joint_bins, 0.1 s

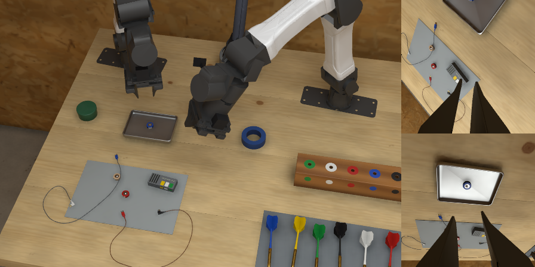R joints 33 -10 114 60 92 7, 272 -166 116, 25 12 -96, -43 90 0, 36. L joints 38 13 96 44 79 70, 347 -21 129, 24 -44 -87, -42 76 -50, 18. Camera 1205 297 1172, -61 -21 -76, -29 96 -3

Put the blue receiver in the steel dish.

128 128 128 128 128 128 121 128 128 128 128 128 128 60
